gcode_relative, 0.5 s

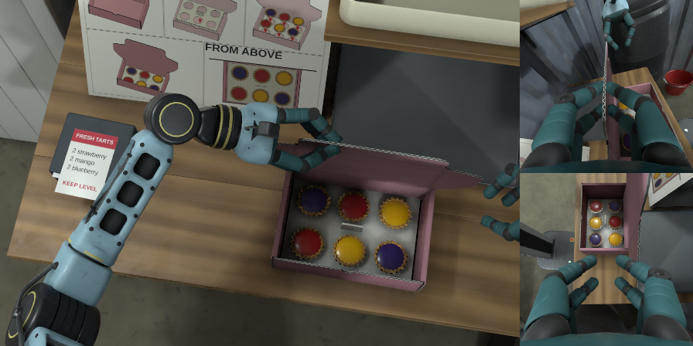R 535 -189 222, -3 52 -85, 100 6 0, 24, tips 18 -20 131, 19 20 131, -19 20 131, -19 -20 131. L 561 68 260, 18 -92 -36, -95 -7 -30, 0, tips 19 5 131, 19 -8 131, -19 -6 131, -19 7 131. Base. Camera 168 51 1255, 32 9 -94, 23 -97 -2

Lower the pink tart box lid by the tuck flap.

T1 G91 G1 X-0.3 Y-0.2 Z0.1 A0.0 B0.0 C0.0 S24.5
T2 G91 G1 X-21.1 Y-1.4 Z-14.5 A2.3 B-33.3 C-1.0 S0.0
T2 M100 (thumb) 0.3 1.1 0.2
T2 M100 (ring) 0.0 -0.4 -1.2
